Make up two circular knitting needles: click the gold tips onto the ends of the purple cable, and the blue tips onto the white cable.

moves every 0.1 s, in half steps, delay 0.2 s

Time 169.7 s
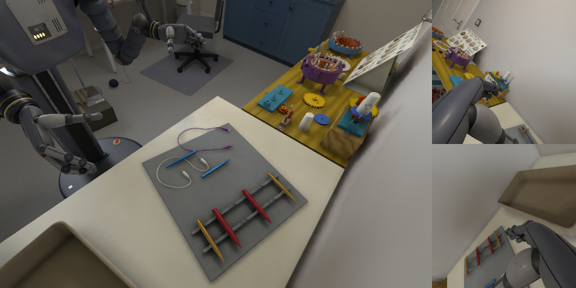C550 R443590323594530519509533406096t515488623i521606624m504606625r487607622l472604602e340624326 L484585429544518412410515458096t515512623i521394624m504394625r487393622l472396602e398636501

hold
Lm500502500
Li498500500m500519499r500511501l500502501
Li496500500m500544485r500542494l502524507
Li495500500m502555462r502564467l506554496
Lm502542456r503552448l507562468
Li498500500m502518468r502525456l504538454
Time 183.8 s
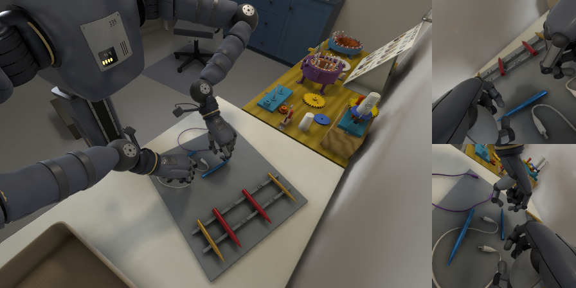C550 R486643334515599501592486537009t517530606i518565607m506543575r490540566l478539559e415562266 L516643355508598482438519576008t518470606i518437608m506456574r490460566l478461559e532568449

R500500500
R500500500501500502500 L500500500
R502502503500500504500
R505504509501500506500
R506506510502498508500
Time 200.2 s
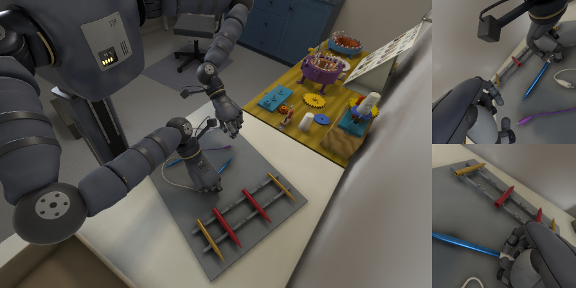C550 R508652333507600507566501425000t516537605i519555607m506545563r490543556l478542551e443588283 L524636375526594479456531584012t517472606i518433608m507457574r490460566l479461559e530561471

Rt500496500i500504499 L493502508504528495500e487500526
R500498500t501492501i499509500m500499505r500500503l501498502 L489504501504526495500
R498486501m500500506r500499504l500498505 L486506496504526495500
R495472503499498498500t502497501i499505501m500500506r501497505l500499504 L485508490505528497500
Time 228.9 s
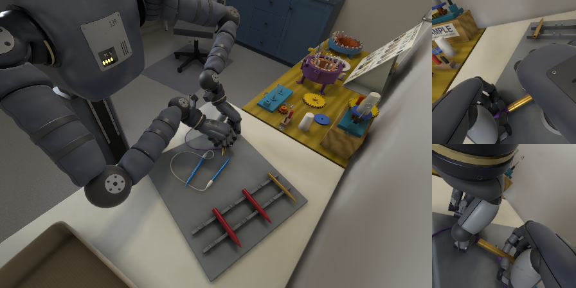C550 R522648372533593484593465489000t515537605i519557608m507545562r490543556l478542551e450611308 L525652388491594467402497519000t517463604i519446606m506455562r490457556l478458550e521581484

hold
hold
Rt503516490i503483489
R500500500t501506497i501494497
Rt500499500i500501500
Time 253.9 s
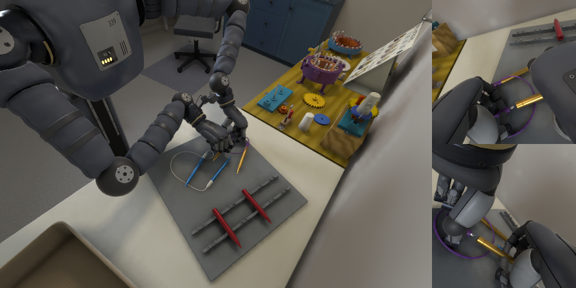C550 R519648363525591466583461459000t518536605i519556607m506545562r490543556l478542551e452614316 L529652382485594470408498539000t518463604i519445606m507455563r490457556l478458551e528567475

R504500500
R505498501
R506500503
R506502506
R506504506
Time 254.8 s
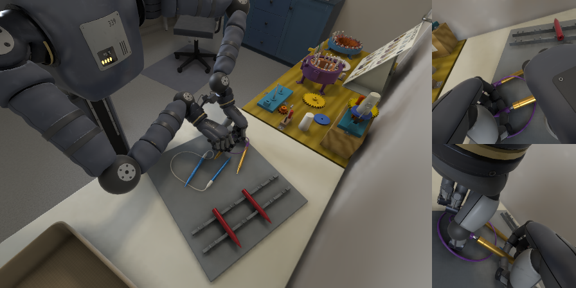C550 R520648364525590466583461459000t517536605i519556607m506545562r490543556l478542551e453614318 L529652382485594470408498539000t518463604i519445606m507455563r490457556l478458551e528567475

R507502512
R509504520 L498520501
R509506525
R510506526498498501500 L498522501
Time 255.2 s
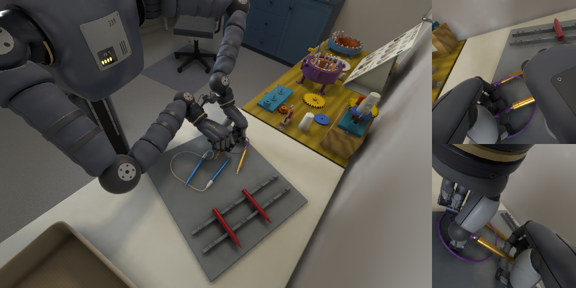C550 R520648365525590466583461459000t517536605i519556607m506545562r490543556l478542551e453614318 L529652382485594470408498539000t518463604i519445606m507455563r490457556l478458551e528567475

R511506528
R511506531t505522485i505479485 L497524499502500503500
R508506523501498502500
hold
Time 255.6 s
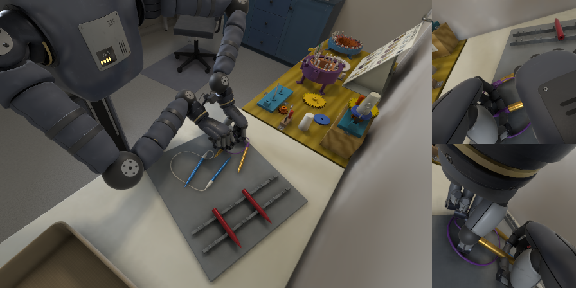C550 R521648367525590465582461459000t516536605i519556607m506545562r490543556l478542551e454615321 L529652382486594470408499539000t517463604i519445605m507455563r490457556l478458551e528567475

R507504517
hold
hold
R504502507 L495522496
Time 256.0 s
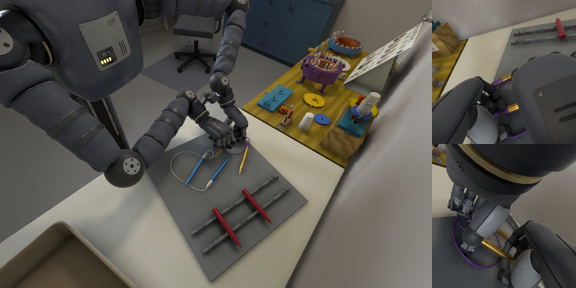C550 R521649368525590465582461459000t515537605i519556608m506545562r490543556l478542551e454615322 L529652383486594470408499539000t516463604i519445605m507455563r490457556l478458551e528567476

R502500499 L495518496
R501500495 L495512496
R499500491 L495504496
R499498491e504492491 L495500496
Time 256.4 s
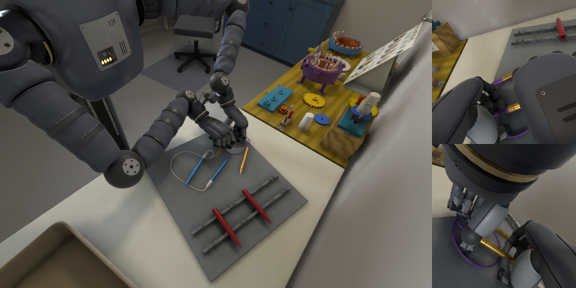C550 R521648368525590465583461459000t516537605i519556608m506545562r490543556l478542551e454615322 L529652383486594470408498539000t516463604i519445605m507455563r490457556l478458551e528567476

R498498492 L496498498
hold
hold
hold
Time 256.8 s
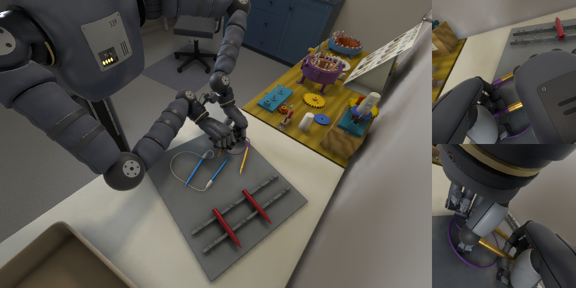C550 R521648367525590466583462460000t516537605i519556608m506545562r490543556l478542551e454614320 L528652382484594470408497539000t517462604i519445606m507455563r490457556l478458551e528566475

R500502500t502513493i503487492
Rt500501499i500498499
R501500502t500499500i500501500
Rt501498500i500502500
R501498502t501496501i500503500
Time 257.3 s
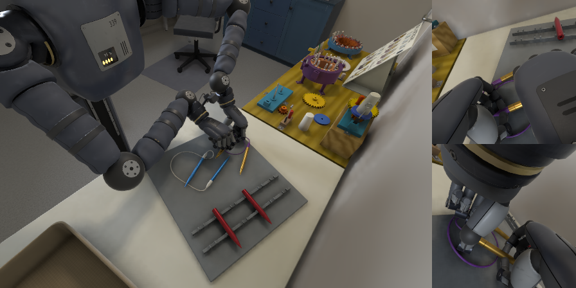C550 R521648367525590465583462460000t515536605i519556608m506545562r490543556l478542551e454614320 L528652382484594471408497539000t517462605i519445606m507455563r490457556l478458551e528566475

R499496498t500494501i499506499m500499502r500499502l500500502
R491488489t501493502i499506500m500499507r500498504
R481478474t501498500i499504500m500499509r500499503l501498505
R468472449502502499500i500501500m500499507r500499506l501499503
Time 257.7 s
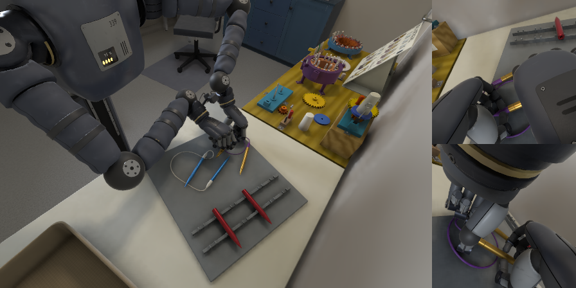C550 R521648367525590465583462460006t516532606i518561608m506545563r490543556l478542551e454614320 L529652383484594471408497539000t517462605i519445607m507455563r490457556l478458551e528566475

R457470425503502498500m500500505l501497504e462486425 Lt503481487i504520485
R454472411503502498500m500500503r500500504l501498503e449480411 L499500498503500498500
R454474407503502498500r500500502l501499503e441476409 L499500498510500494500
R454476404505502497500r500500502e431474412 L499498498517500490500
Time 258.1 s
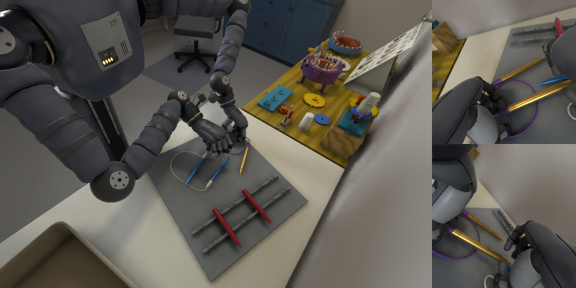C550 R515642357525591466582462459009t517529606i518564608m506543572r490541562l478540556e449612309 L529652383484594471408497539000t517462605i519445607m507455563r490457556l478458551e528566475

R454476404505502497500m500500501e424468415 L499498498523500487500
R456478403505502497500e418462420 L497500499523500487500
R458478402505502497500r500500501l500500501e411456429 L497500499517500490500
R458478402503504498500e406448432 L500500500512500493500
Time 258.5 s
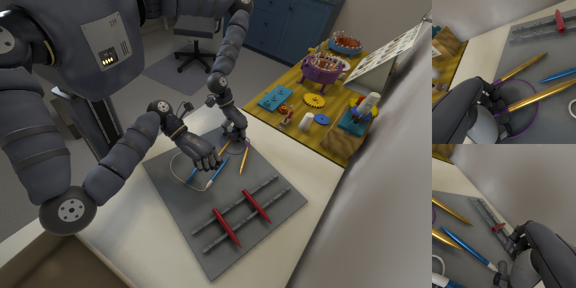C550 R505637336527591469581461456009t517530606i518564608m507543574r490541565l479539559e435606290 L529652383491598482408498539000t517462605i519445607m507455563r490457556l478458551e530564469

R459478404505504497500e402440441 L500500500507500496500t502485491i503516489
R461478403504504495500e397436448 Lt501495497i501506497e501506497
R462478402504504495500e395430457 Lt500501500i500499500
R464476401507504496500 Lt500502500i500498500
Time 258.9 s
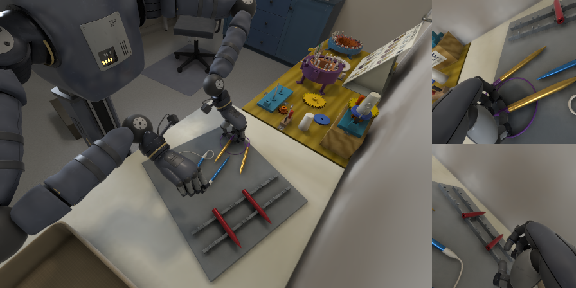C550 R496632315528592472579461453009t517530606i518564608m507543574r490541566l479539560e414595275 L529652383496600491408500539000t517462604i519445607m507455563r490457556l478458551e531563463

R468474401509506495500 Lt500503500i500497500
R480470405510508494500 Lt500504501i500496499
R498466420514510492500 L501498502t500506501i499494500m500501505r500502504l500502504
R530470480517510490500 L501488502m500500506r500501503l500501503
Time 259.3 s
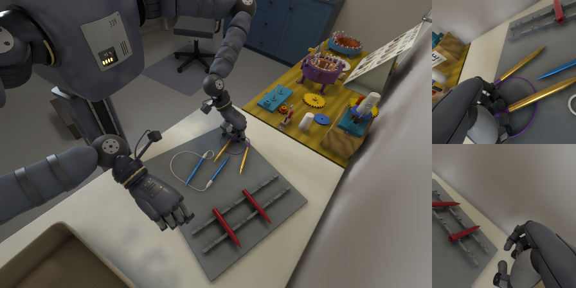C550 R489627294531592476576461448009t517530606i518564608m507543574r490541566l479539560e392580268 L529652383496600491408500539001t517464605i519442607m507455563r490457556l478458551e531564463

R559480542516510491500 L503472501499500498500i499497501m500500506r500502507l501502506
R571488579512508493500e606554504 L510450501496498489500m500500506r500500504
R567494589509506495500e614552513 L518432503491498480500r500500504l500500503
R562498592507504496500e612552523 L525418504489498472500m500501504r500500502l500500502
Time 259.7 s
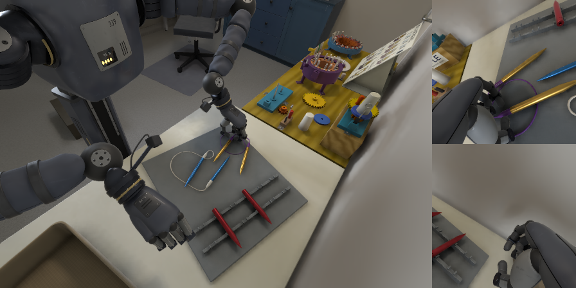C550 R494621289535592484570463439009t517530606i518564608m507543574r490541566l479539560e392577267 L529649383497600491408501539010t517470606i518436607m507455569r490458560l478460554e531562464

R556500590505502497500e607550533 L535412505487498469500t501500501r500500502l500500502
R547500574503502498500e589540534 L550414506490500471500
R535500556503502498500e564526528 L562424508493500476500r500501501
R518500531 L555448508493498479500r500501501
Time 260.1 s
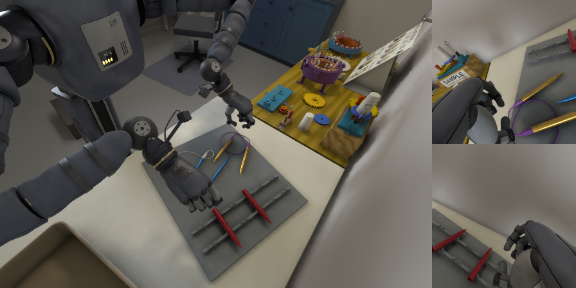C550 R508620308538592488567465434009t517530606i518564608m507543574r490541566l479539560e416588272 L535632384516597483409521536009t517470606i518436608m507456574r490459564l478460558e530557470

L538472506494498481500
L520488502496500489500
Lr500500501
hold
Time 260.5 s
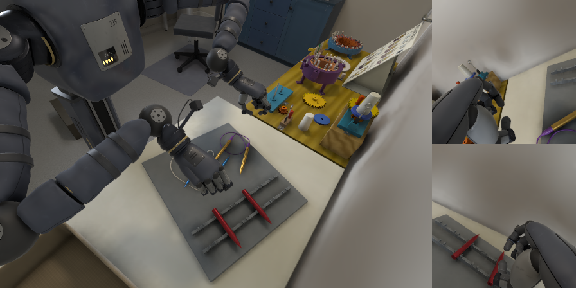C550 R513620316538592489566465433009t517530606i518564608m507543574r490541566l479539560e425592276 L547620385532592479414538534009t518470607i518436608m507457574r490460565l478461559e528553476

hold
hold
hold
R498500501
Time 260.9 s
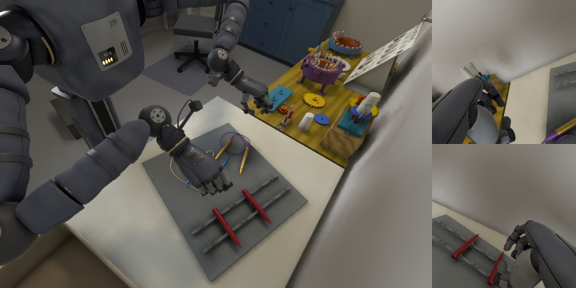C550 R513620316538592490566465433009t517530606i518564608m507543574r490541566l479539560e425592276 L548619385533592478415539534009t518470607i518436608m507457574r490460566l478461559e528553477

hold
hold
hold
hold
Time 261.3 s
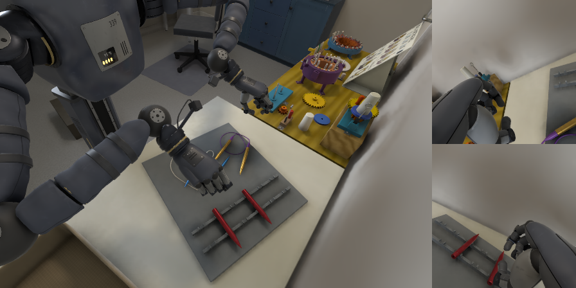C550 R512620316538592490566465433009t517530606i518564608m507543574r490541566l479539560e425592276 L548619385533592478415539534009t518470607i518436608m507457574r490460566l478461559e528553477

done
